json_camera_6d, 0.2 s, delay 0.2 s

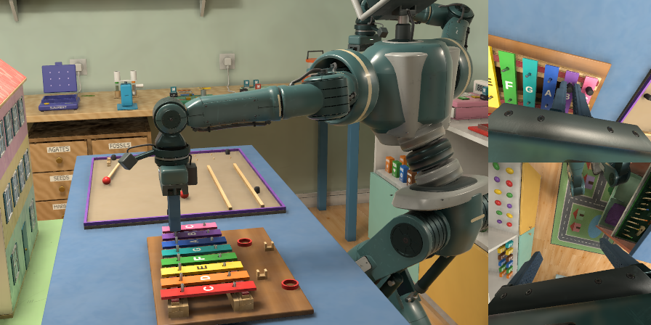R 381 -284 2066, 2 96 26, -75 19 -63, 110. L -133 115 1242, 1 96 27, -18 -26 95, 13. Base. Camera 505, -2 -96 -26
{"right": {"position": [0.381, -0.284, 2.066], "rotation": [0.661, 0.187, -0.727, -0.750, 0.187, -0.634], "gripper": 0.110}, "left": {"position": [-0.133, 0.115, 1.242], "rotation": [-0.983, 0.059, -0.175, -0.184, -0.259, 0.948], "gripper": 0.013}, "base": [0.000, 0.000, 0.000]}

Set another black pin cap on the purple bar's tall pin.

{"right": {"position": [0.381, -0.284, 2.066], "rotation": [0.661, 0.187, -0.727, -0.750, 0.187, -0.634], "gripper": 0.110}, "left": {"position": [-0.133, 0.122, 1.244], "rotation": [-0.983, 0.059, -0.175, -0.184, -0.260, 0.948], "gripper": 0.000}, "base": [0.000, 0.000, 0.000]}
